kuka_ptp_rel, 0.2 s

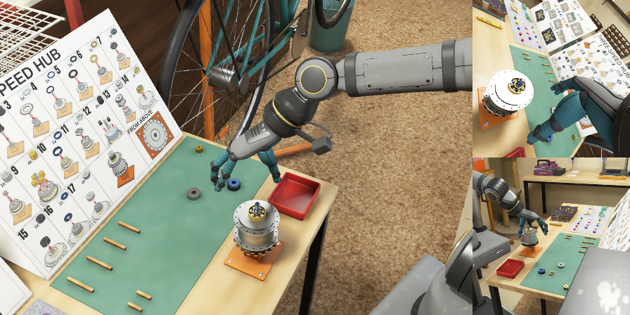R joints -90 -23 -77 118 3 39 -47, 430 105 116, 1 0 -100, 60 80 0, 81, tips 12 -11 103, 20 89 104, 5 90 105. Torso joints 440. Camera 14 538 722, 53 -51 -68, -69 -72 1

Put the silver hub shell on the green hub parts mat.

PTP_REL {A1 15.19, A2 0.34, A3 18.06, A4 4.98, A5 -4.72, A6 -3.24, A7 15.96}
